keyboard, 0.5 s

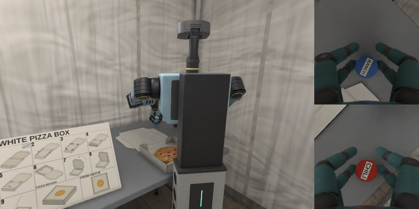R 139 491 1435, -46 88 9, 17 -1 99, 30, tips 19 -23 131, 19 22 130, -19 26 131, -19 -27 132. L -2 493 1508, 8 88 47, 98 0 -17, 26, tips 18 22 130, 19 -20 130, -19 -26 131, -19 26 131. Base. Camera 548, 0 23 97, 100 -1 0

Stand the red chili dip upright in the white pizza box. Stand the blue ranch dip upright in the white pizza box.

R> r27 s1 z2 middle 0 -1 1 ring 0 3 0 L> r26 s1 z6 middle 0 3 0 ring 0 -1 0
